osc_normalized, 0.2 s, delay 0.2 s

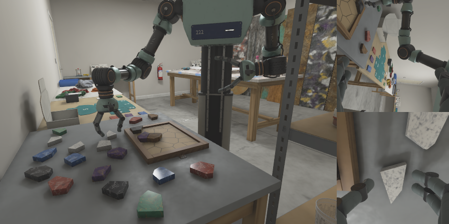R 437 -416 33, 0 1 -100, 74 -67 -1, 57, tips 0 -38 145, 12 37 147, -12 37 146. L 202 29 252, 0 -99 -15, -4 -15 99, 126, tips 0 75 145, 12 -74 147, -12 -74 147. Base. Camera 1116 51 328, -92 -27 -27, -28 96 -3

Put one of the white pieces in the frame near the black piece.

[0.001, 0.002, -0.009, 0.000, 0.000, 0.000, 0.32, 0.000, 0.016, 0.000, 0.000, -0.016, 0.000, 0.000, -0.016, 0.000, 0.000, 0.000, 0.000, 0.000, 0.000, 0.000, -1.00, 0.000, 0.000, 0.000, 0.000, 0.000, 0.000, 0.000, 0.000, 0.000, 0.000, 0.000, 0.000]
